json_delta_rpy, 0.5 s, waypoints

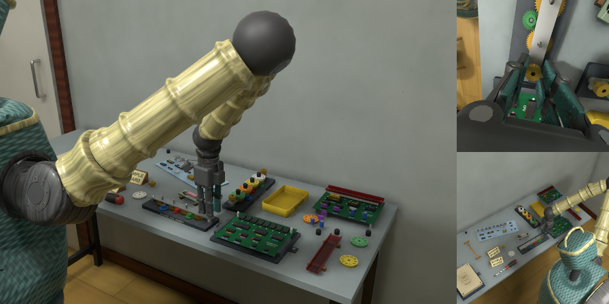R 511 -328 64, 1 0 -100, 99 -16 1, 23. Base. Camera -483 -908 715, 82 43 -38, 46 -89 0

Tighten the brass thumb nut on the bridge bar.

{"arm": {"position": {"x": 0.3, "y": 0.2, "z": -0.7}, "rotation": {"roll": 0.2, "pitch": 0.4, "yaw": -57.7}, "grip": 0.15}, "base": {"forward": 0.2, "left": 0.0, "turn_left": 0.0}}
